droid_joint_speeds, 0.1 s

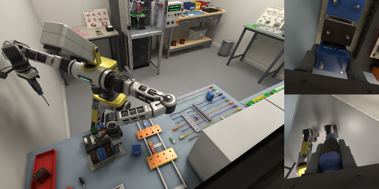R joints 132 51 -92 120 -51 103 -109, 300 -180 298, 0 0 -100, 3 -100 0, 29. L joints 106 90 -112 139 -101 82 15, 298 322 64, 12 2 -99, -55 -83 -8, 50. Torso joints 392. Base. Camera 547 619 807, -64 -33 -69, -46 89 0

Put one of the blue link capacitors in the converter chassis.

[0.01, 0.00, 0.00, 0.01, 0.01, 0.00, 0.01, 1.00, -0.02, 0.02, -0.01, 0.03, -0.04, -0.01, 0.02, 0.64, 0.000, 0.000, 0.000, 0.00]
